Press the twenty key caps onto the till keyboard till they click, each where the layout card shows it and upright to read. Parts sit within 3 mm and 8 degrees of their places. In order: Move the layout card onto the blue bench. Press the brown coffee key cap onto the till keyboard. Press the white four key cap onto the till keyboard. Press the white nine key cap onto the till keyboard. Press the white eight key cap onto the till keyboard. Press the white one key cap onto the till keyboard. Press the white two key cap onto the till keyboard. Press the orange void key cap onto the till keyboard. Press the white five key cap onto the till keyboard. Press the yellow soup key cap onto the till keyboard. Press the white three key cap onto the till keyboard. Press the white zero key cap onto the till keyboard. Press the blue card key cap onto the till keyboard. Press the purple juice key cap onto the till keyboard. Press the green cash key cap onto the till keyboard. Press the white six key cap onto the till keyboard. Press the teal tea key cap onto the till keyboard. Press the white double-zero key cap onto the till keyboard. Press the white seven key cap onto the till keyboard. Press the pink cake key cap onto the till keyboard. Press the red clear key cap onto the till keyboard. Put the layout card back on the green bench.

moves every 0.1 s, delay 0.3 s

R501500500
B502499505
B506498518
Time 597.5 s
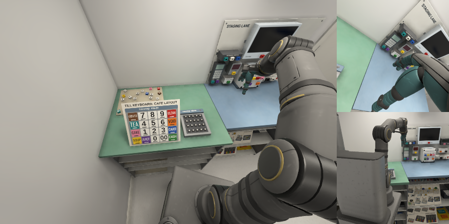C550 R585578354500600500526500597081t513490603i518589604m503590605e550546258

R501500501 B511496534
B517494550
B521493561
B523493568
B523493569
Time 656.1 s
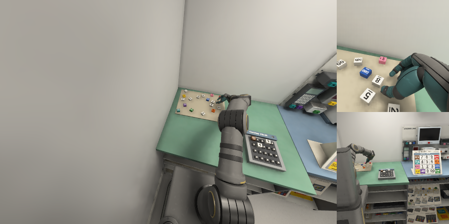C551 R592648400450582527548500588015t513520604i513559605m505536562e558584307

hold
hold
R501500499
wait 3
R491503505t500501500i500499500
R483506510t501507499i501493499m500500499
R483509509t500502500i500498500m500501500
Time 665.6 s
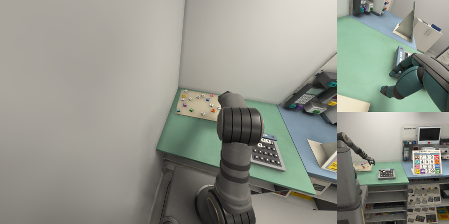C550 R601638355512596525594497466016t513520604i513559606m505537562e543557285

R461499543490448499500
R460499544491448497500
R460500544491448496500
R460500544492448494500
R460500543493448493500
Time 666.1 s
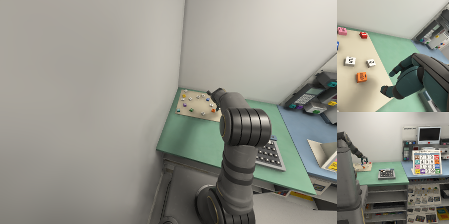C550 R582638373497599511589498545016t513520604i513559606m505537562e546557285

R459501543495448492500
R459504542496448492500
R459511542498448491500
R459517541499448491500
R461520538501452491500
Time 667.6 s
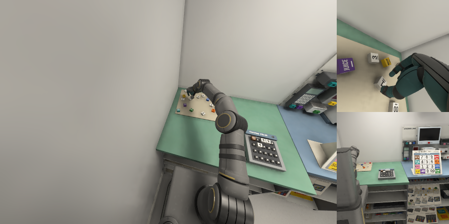C551 R544647412518598511447500585016t513520604i513559606m505537562e560589309

R502511499i500503500
R502515499
R501512500
R501508500
hold
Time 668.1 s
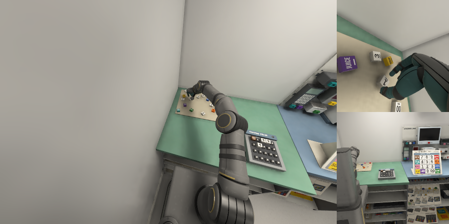C551 R544651411518598511447500585019t513517604i513561606m505537562e561590309

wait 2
R500500500t500503500i500496500
Rt500509500i500491500
Ri500491500
Rt500510498i501491497
R501496499t502520493i503480492m500500498
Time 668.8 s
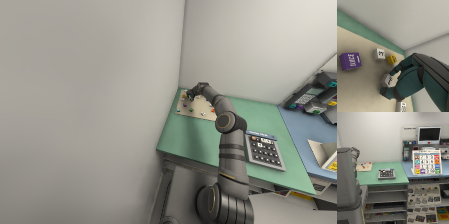C551 R544653412518598511447500585018t513518604i513560606m505537562e561591309

R501491499t503530487i505471486m500500497
R501484499t503531486i505471486
R501479499499502500500i506471485m500500497
R505474494499507500500t504530486
R510471488500514500500m500500497
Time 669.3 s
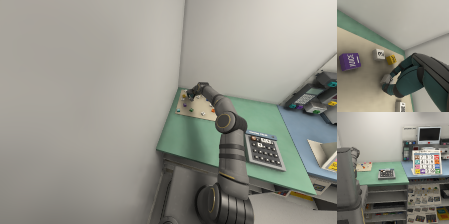C551 R544651411518598511447500585007t513525604i513553605m505537560e561590309

R517473477500524500500e498454477
R524478468500534500500
R531486460499543500500m500500498
R535493456500549500500
R538497454500552500500
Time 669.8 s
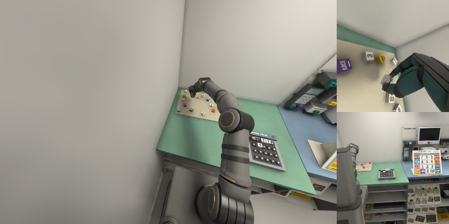C551 R548640406520598507465500594007t513525604i513553605m506537556e559575302

R539498453500552500500m500501498
R539498453500552500500
R538499453499552499500
R538500453499553499500
R538500452499553499500
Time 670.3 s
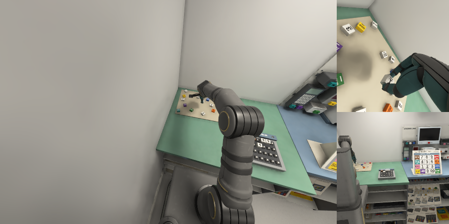C550 R564638386518598492539500592008t513525604i513553605m506538553e546561291

R538500452499553499500
R538500451499552499500
R538500452498552500500
R538500451498552500500
R538500451499552500500
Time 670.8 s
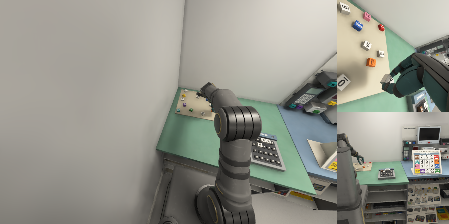C550 R581638364507598482594500535008t513525604i513553605m506538553e544560290

R538500451499552500500
R538501451499552500500e523508506
R537501451499552501500
R537500451499552501500
R537500450499552501500
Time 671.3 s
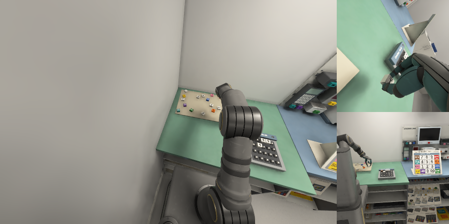C550 R597638342492598482590500457008t513525604i513553605m506538553e550562292

R538500450499552501500
R537500451499551500500
R534501454499548500500
R530502459500543500500
R524505467500534500500
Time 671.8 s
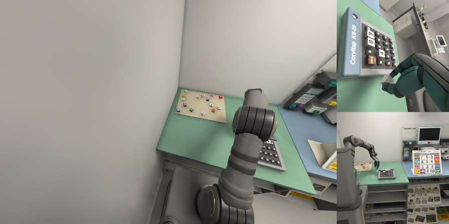C550 R613638320480598494530500405008t513525604i513553605m506538553e564566293

R518506476500524500500
R510509487500513500500
R504509494
R501507499
hold
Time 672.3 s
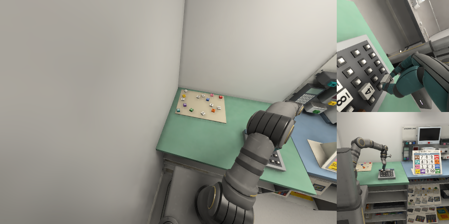C550 R625640305480598505473500404008t513525604i513553605m506538553e574570291

R500501501
hold
hold
hold
hold
hold
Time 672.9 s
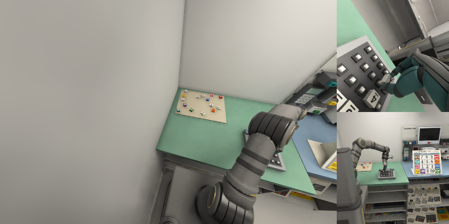C550 R625642304480598505473500404008t513525604i513553605m506538553e574570292

R499500500
Rt503530485i506471486
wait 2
R500504500
R500509500
R500512500
R501511500
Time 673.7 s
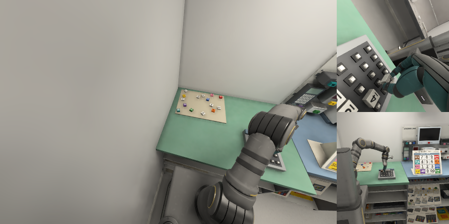C550 R625642304480598505473500404007t513526604i513554605m506538553e574570292

R501510500
R500509500
R500509500
R500509500
R500509500
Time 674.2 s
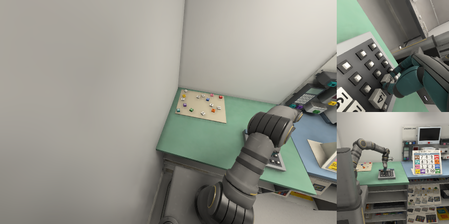C550 R625647304480598505473500404007t513526604i513554605m506538553e575572293

hold
hold
R499503500499499501500t503522491i504476490
R499499500t501508498i501491498
R500499500t500499500i499500500
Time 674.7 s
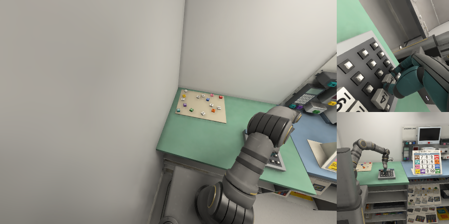C550 R625648304480598506472500404007t512526603i513554605m506538553e576572293

R500498500500500500500t499499500i499501500
R500495500t499499500i500502500
R500490500t500499500i500502500
R500483500t500497500i500503500
R500479502500499500500t500498499
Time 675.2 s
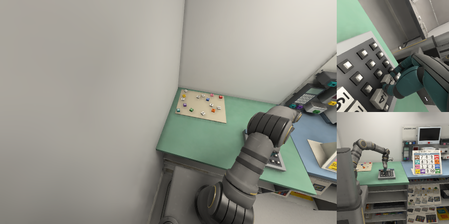C550 R625647304480598505473499404011t513524604i513556605m506538553e575572293

R497479509500495499500t500497500i500501500m500499503
R492483519499489497500m500498506
R485489535499480495500m500498506
R480495548499473493500t500499501m500500506
R476498560500466491500
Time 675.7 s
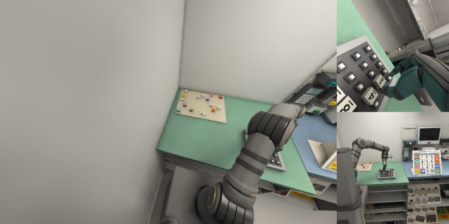C550 R624639307481598504478499402015t512520604i513559605m506537556e572569292

R473500566502462490500m500500502
R471500570503459490500m500500502
R470500570504458490500
R470499570506458490500
R471501570507459491500
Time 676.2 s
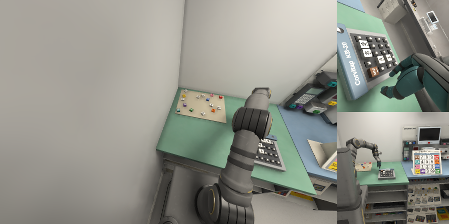C550 R614638332494600498529500404016t512519605i513559605m506536562e560570298

R472506569508459492500
R472513569509459493500
R474519564509461495500
R477521558509465496500
R483519545507473498500
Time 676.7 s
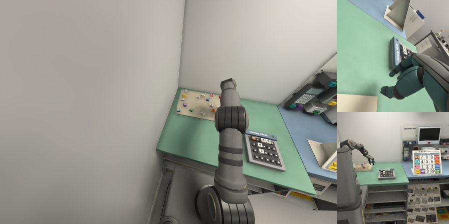C551 R601640364506600508581500441016t512519605i513559605m506536563e549574302

R488514533506480499500
R495508518504489499500
R499503507
hold
hold
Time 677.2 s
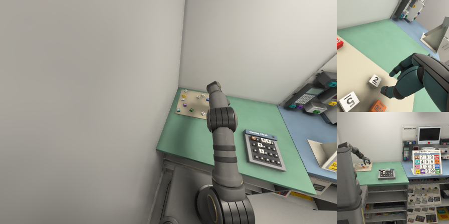C551 R593647384504598519598500478016t512519605i513559605m506536563e546578305

hold
hold
R502500499
hold
R502500499
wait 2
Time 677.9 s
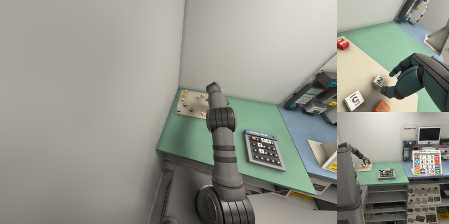C551 R594647384505598520598500479016t512519605i513559605m506536563e546578305

hold
R502504506500499501500t500497500i500503500
R504508512
R504510511
R502510506
R500509501
R500508500
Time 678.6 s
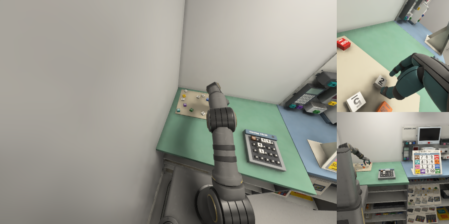C551 R595649387504598520598501479019t512517605i513561606m506537563e547582307

R500506500
hold
hold
hold
R501500500t501504500i500496500
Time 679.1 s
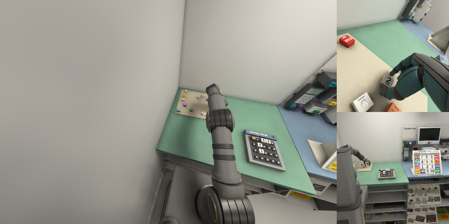C551 R595653387504598520598501479020t512516605i513562606m506537563e547584308

Rt501510500i500491500
Rt500506500i500493500
Rt501510498i501490498m500500499
R500496500t502520493i503480492m500500497
R500491500t503531486i505471485
R501484500t503531486i506471485m500500497
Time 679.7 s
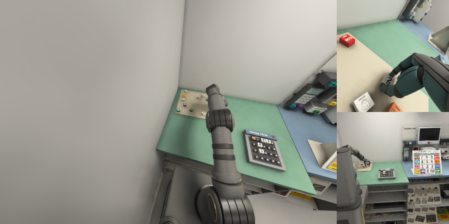C551 R595653387504598520598501479010t513523605i513555606m506537562e547584308

R502479498500499500500i506471485m500500497
R505474492500496500500
R508471482500491500500t504531485m500500497
R515473469500484500500e503450466
R520479456500478500500e507445456
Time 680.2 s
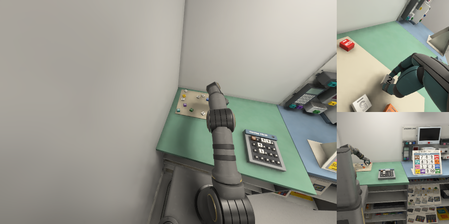C551 R595647387504598520598501480007t513525604i513553605m506537558e547580306

R525487445500473500500m500500498
R527495439500470500500
R528499435499468500500
R528502436499468501500m500501498
R525501444499472501500
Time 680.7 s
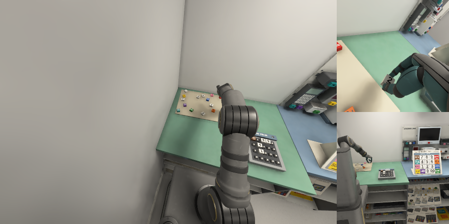C550 R602638371498598521599500510007t513526604i513553605m506537555e550558287

R521500454500477500500
R518500460500480500500
R518500462500481500500
R519500462499481500500e517497471
R519500462499480500500e514499475
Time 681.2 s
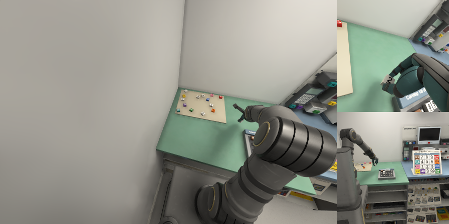C550 R613638345489598518586501551007t513526604i513553605m506538553e560549267

R519500460500478500500
R523500452500474500500
R526499445501471500500
R527500443501470500500
R524502449501473500500
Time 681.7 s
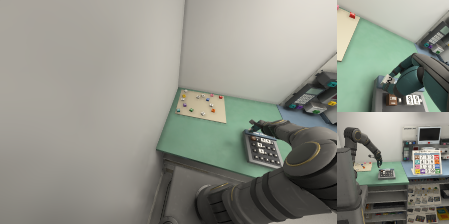C550 R621638328484598513566501575007t513526604i513553605m506538553e567549255

R519506459500479500500
R513508472499486500500
R507510485499492500500
R503510494
R500507499
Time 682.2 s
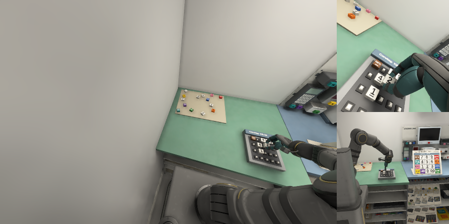C550 R630639306481598507532499595007t513526604i513553605m506538553e576552247

R500503500
hold
hold
hold
R500500501
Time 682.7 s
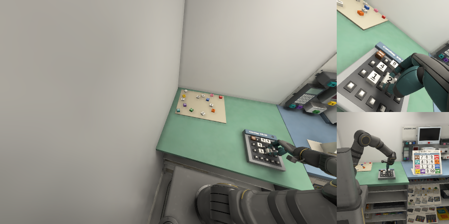C550 R631642303480598506527500596007t513526604i513553605m506538553e578553246

R499500502
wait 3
R499501500
R498502499501500500500
R498505499
R499507500
R500509501
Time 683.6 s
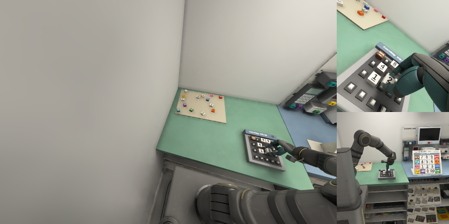C550 R631643303480598506527500596007t513526604i513553605m506538553e578553246

R500510501
R500510500
R500509500
R500510501
R500510501
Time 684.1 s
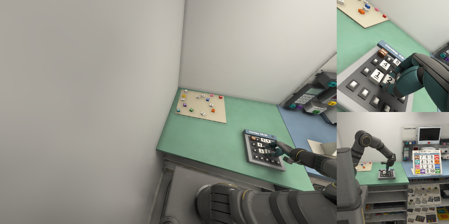C550 R631646303480598507527499596007t513525604i513553605m506538553e580554245

R500510501
hold
hold
R500504501t502524490i504477490
R500500501t500509498i501492498
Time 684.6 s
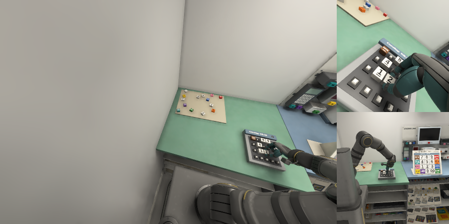C550 R631648303481598507527499596007t514525604i513553604m506538553e581555246

R500499501t500499500i499501500
R500499501i499501500
R500495501t500499500i500502500
R500490500t500499500i500502500
R500484500t500498500i500503500
R499480502t500498499i500502500
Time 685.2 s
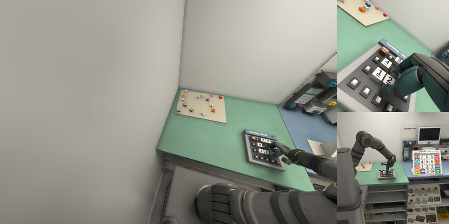C550 R631647303480598507527499596011t513523604i513555605m506538553e580555245

R496480508500497499500t500497500m500499504
R490482517500492498500t500498500i500501500m500498506
R482489530499485496500m500499506
R475495542499479494500m499500505
R468499552499473492500m499501504
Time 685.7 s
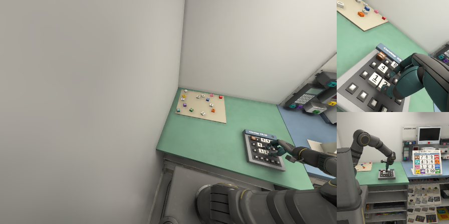C550 R630640304481598506526499597015t513520604i513558605m506537555e576552247

R464500558500470492500i500501500m500500502
R462499560501469491500m500500502
R462500561502469491500m500500501
R461499561503469491500
R461500561504469492500
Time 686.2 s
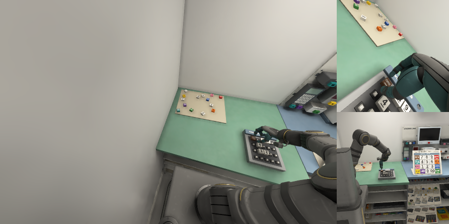C550 R617638325490600500489499599016t513519604i513559605m505536561e578554254

R462499560505469492500
R462501559505469492500
R462507559506469493500
R462515559507469494500
R465520555507471495500
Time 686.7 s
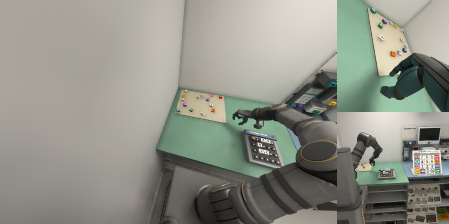C550 R601638352503600503443499582016t513519604i513560605m505536562e585561268

R469521549507474495500
R476518538506480496500
R483513527505485497500
R491507515
hold
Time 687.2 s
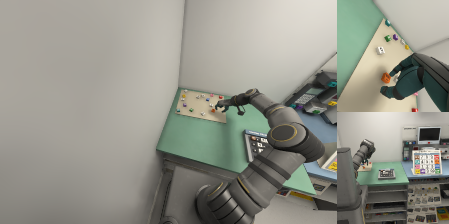C551 R585645377508599515413500549016t513519604i513560605m505536562e587578288

hold
hold
hold
hold
hold
